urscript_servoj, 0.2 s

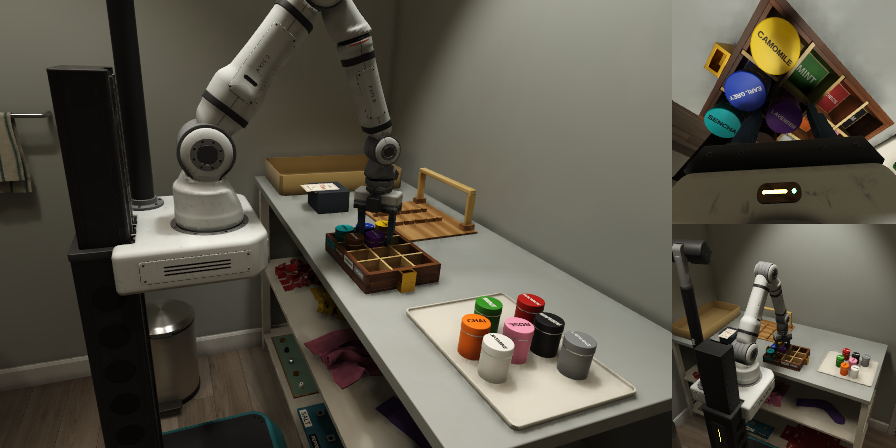R joints 3 31 129 -1 20 -48, 459 -20 68, 0 0 -100, 71 -70 0, 64. Torso joints 591. Base. Camera -27 -955 497, 35 87 -36, 93 -36 4
servoj([0.0482, 0.5350, 2.2530, -0.0111, 0.3555, -0.8332])
rq_move(107)
set_torso([0.591])
set_base([0.000, 0.000, 0.0000])

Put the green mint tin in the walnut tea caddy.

servoj([0.0530, 0.4893, 2.2539, -0.0099, 0.3992, -0.8393])
